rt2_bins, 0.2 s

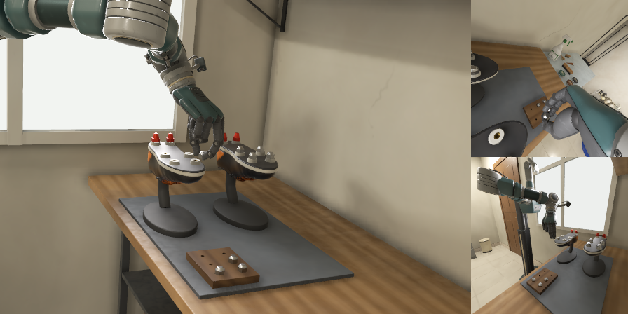R 421 -379 232, 0 1 -100, 24 -97 -1, 12, tips 14 33 124, 24 61 125, 6 59 125, -10 42 56, -22 41 51. Base. Camera -385 -1273 533, 69 68 -25, 72 -69 10

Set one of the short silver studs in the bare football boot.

0 139 149 135 128 128 200 255 128 128 128 128 128 128 128 128 128 128 128 128 128 128 128 128 128 128
